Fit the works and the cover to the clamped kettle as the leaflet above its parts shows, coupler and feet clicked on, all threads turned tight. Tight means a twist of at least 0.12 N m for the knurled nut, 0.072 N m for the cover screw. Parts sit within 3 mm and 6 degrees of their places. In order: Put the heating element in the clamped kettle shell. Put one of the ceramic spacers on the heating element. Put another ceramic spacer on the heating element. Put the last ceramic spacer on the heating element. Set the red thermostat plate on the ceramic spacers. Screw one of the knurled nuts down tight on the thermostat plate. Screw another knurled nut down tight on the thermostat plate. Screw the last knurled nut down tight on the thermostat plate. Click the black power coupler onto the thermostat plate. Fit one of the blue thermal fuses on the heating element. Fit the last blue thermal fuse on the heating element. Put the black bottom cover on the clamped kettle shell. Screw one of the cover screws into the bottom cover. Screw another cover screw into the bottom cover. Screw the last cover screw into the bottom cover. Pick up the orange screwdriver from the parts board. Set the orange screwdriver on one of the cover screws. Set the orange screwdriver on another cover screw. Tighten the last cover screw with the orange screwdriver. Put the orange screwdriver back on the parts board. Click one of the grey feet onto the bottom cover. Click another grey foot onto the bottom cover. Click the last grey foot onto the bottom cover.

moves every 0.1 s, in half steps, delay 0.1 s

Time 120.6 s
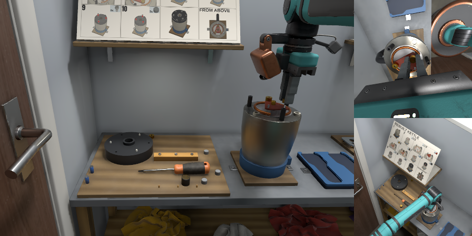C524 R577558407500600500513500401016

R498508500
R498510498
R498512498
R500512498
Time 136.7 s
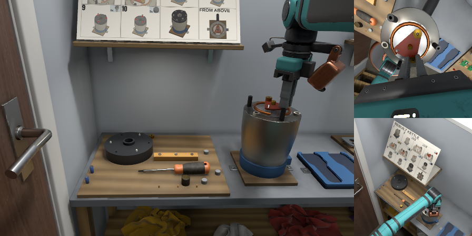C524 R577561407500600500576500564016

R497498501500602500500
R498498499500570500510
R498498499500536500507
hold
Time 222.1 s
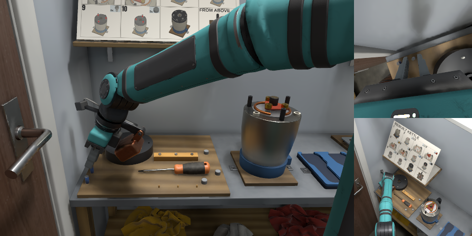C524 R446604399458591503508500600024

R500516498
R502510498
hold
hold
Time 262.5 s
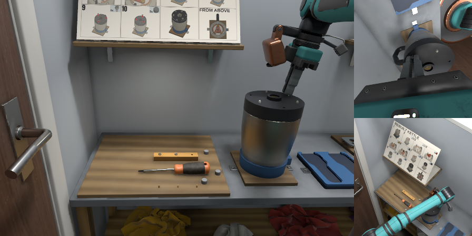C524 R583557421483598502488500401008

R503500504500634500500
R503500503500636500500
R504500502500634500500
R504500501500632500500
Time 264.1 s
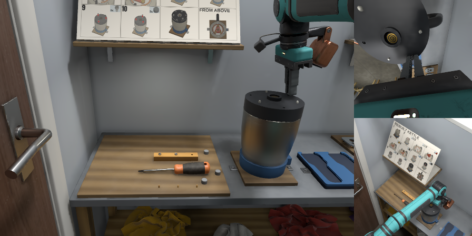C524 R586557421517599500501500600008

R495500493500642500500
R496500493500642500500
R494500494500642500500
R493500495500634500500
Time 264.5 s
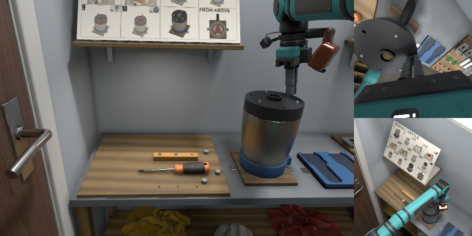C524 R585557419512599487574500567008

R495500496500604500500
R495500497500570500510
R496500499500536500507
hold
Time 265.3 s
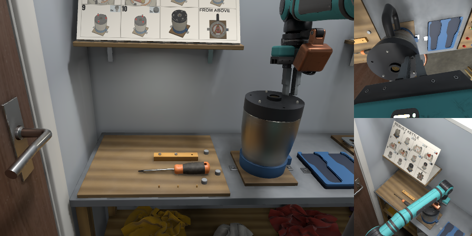C524 R584557419502599484599500515015

R499500506530384514500
R499498502518374508500
R499498502507372504500
R498498499502372501500
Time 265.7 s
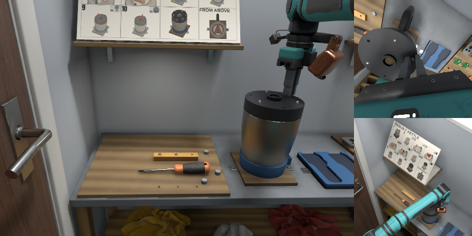C524 R584558421500600499571500571015

R499498498501370502500
R501498497502370499500
R499498498502370499500
R500498498500372500500
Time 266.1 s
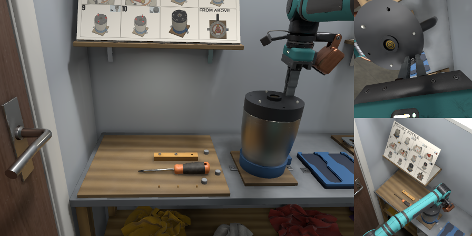C524 R584558421500600500504500600015

R498498498500372500500
R500498498500372500500
R499498497500370500500
R500498497500370500500
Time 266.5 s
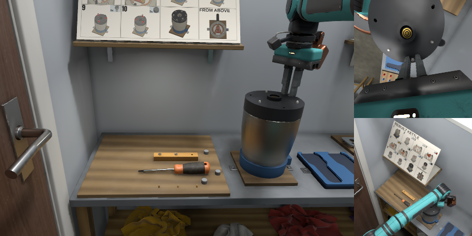C524 R584558421500600500435500576015

R500498497500370500500
R501498497501372502500
R501498497501372502500
R500498498500372500500
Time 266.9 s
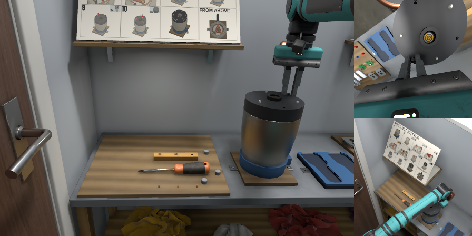C524 R584558421500600500401500512015

R500498498500370500500
R498498498500370500500
R501498498500370500500
R500498500500372500500
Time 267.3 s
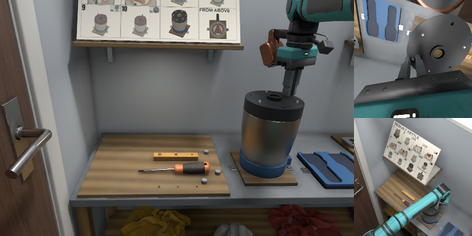C524 R584558420500600500419500441015

R500498500500372500500
R499498498500372500500
R499498498500372500500
R499498496500370500500
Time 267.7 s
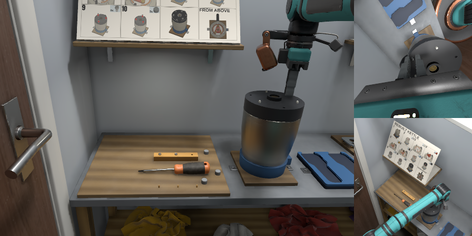C524 R584558421500600500480500402015

R500498498498370500500
R500498498498370500500
R501498498500372500500
R501498498500382500500
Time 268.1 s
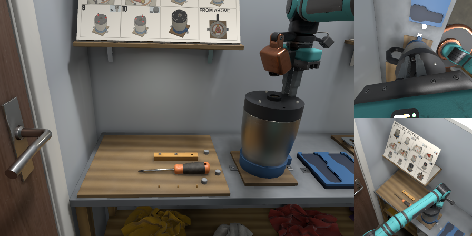C524 R584558421500600500552500415015

R500498497500416500500
hold
hold
hold
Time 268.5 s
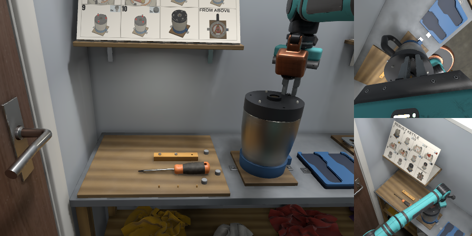C524 R584558421500600500585500447015

hold
R499498498500500500486
hold
hold
R499498498
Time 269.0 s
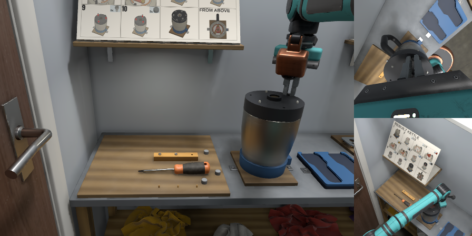C524 R584558421500600500585500447008

R499498498500510500500
R499498498500548500500
R499498498500590500500
R499498498500622500500
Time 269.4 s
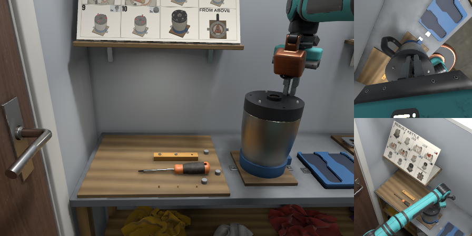C524 R584558421500600500577500436008

R499498499500632500500
R498498499500636500500
R499498497502636501500
R498498498502636500500
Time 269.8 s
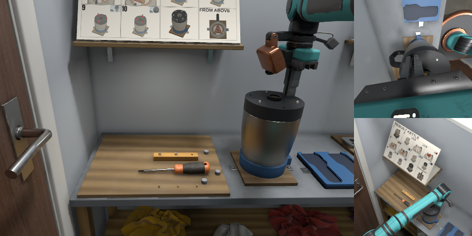C524 R584558421500600499512499401008

R500498498502636500500
R500498498500636500500
R499498498500636500500
R499498498500634500500
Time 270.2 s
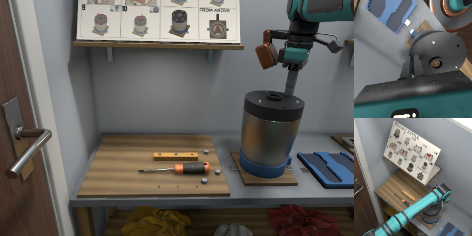C524 R584558421500600500438500421008

R499498499501634499500
R498498499501636498500
R499498497500636500500
R498498498500636500500
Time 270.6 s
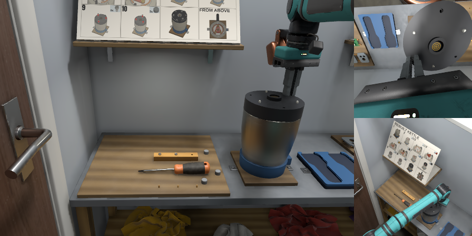C524 R584558421500600500401500487008

R498498498500636500500
R500498498500636500500
R499496498500636500500
R499496498500636500500
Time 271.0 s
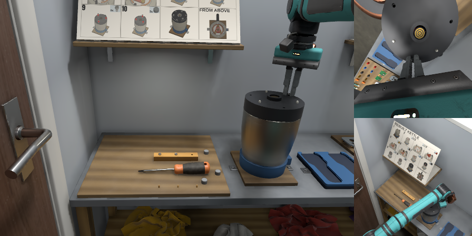C524 R584558421500600500421500561008

R499496499500634500500
R498496499500634500500
R499496497500636500500
R499496498500636500500
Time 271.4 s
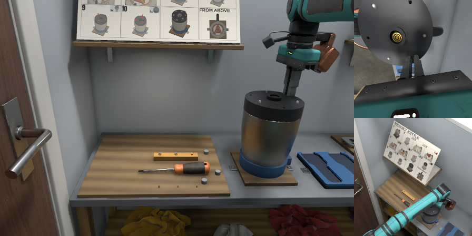C524 R584558421500600500487500599008

R498496498500636500500
R498496498500636500500
R499496498500636500500
R499496498500636500500
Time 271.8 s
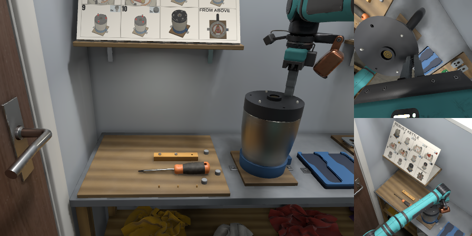C524 R584558421500600500561500579008

R499496499500628500500
R498496499500600500500
R498496499500568500500
R499496498499534502500
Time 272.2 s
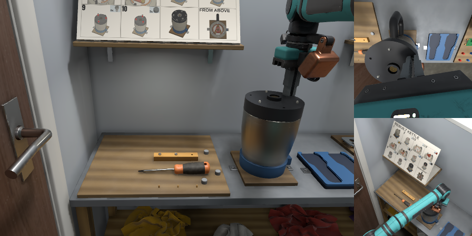C524 R584558421501600500597499523008

hold
hold
hold
R498496498500500500510
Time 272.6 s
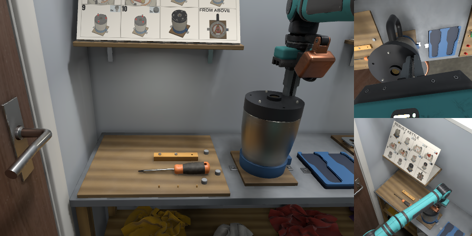C524 R584558421500600500599500513008

R498496498500500500507
hold
hold
R500500500500490500500
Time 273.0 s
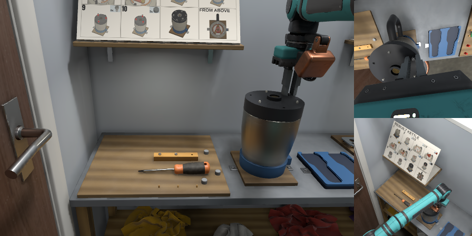C524 R584558420500600500599500513015

R500500498500450500500
R500500498500406500500
R500498498502372500500
R501498498502360501500
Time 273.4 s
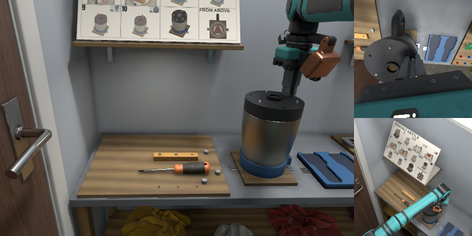C524 R584558421500600499590500543015

R499498497500356500500
R499498499500356500500
R499498498500356500500
R499498498500356500500
